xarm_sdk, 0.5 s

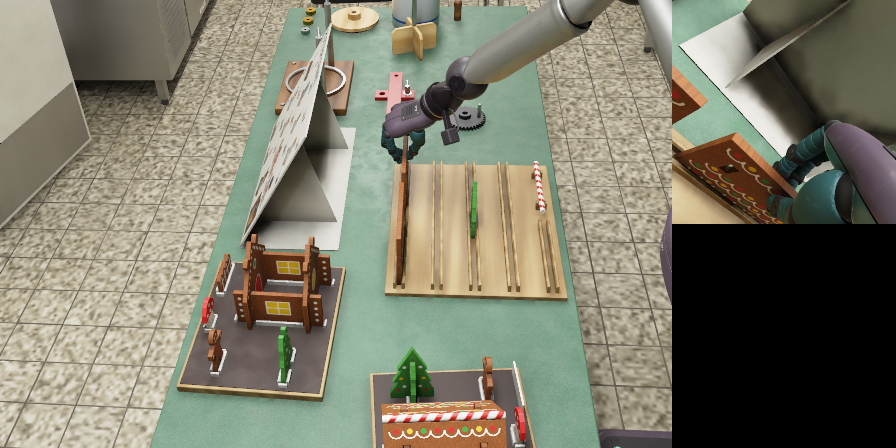R 571 -363 107, 0 -31 -95, 100 -1 0, 2, tips 15 37 124, 25 54 126, 6 55 125, -10 40 59, -21 40 54. Base. Camera 521 968 1058, 11 -76 -64, -99 -10 -6
arm.set_servo_cartesian([571.0, -362.6, 106.8, 179.9, 18.0, 89.6])
arm.set_gripper_position(20)
arm.move_thumb(15.1, 37.0, 124.4)
arm.move_index(24.8, 54.2, 125.7)
arm.move_middle(6.1, 54.5, 124.9)
arm.move_ring(-9.6, 40.0, 59.3)
arm.move_little(-21.3, 40.3, 54.0)
base.move(0.0, 0.0, 0.0)

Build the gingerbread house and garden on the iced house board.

arm.set_servo_cartesian([570.8, -362.9, 136.6, 179.8, 18.0, 89.6])
arm.set_gripper_position(0)
arm.move_thumb(18.7, 63.6, 112.9)
arm.move_index(20.6, 39.7, 119.6)
arm.move_middle(5.3, 43.2, 119.1)
arm.move_ring(-10.6, 41.7, 56.7)
arm.move_little(-21.5, 41.7, 50.7)
base.move(-0.1, -0.1, 0.0)
